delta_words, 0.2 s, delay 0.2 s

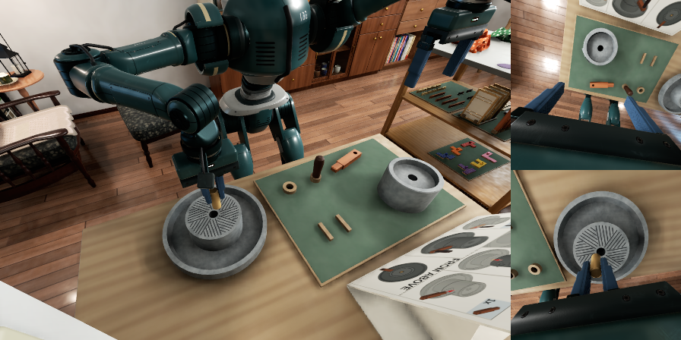R -95 397 329, 2 100 0, -90 2 -43, 18. L 370 216 501, 0 100 0, -90 0 -43, 110. Base. Camera 535, -1 70 71, 100 2 0

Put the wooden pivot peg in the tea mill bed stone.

R left 12 near 9 tipaway 0 close 18 L right 0 B500500500
